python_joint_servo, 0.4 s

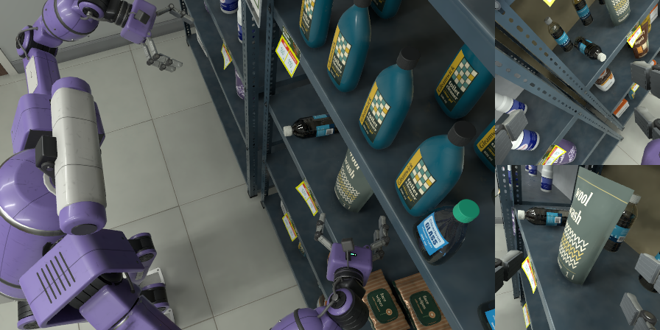R joints 56 62 4 89 -71 62 -48, 713 -243 1048, 51 79 -33, 85 -53 3, 128. L joints -4 81 78 130 -78 72 -9, 467 334 1201, 76 -33 -56, -57 -76 -31, 128. Torso joints 373. Camera 351 -514 2027, 15 46 -88, 94 -35 -2
right.servo_j([0.972, 1.086, 0.061, 1.547, -1.244, 1.083, -0.845])
right.gripper.move(0.128)
left.servo_j([-0.078, 1.413, 1.367, 2.275, -1.368, 1.259, -0.150])
left.gripper.move(0.128)
torso.move(0.373)

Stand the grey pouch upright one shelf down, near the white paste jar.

right.servo_j([1.062, 1.016, -0.005, 1.402, -1.260, 1.083, -0.910])
left.servo_j([-0.078, 1.411, 1.366, 2.276, -1.367, 1.257, -0.152])
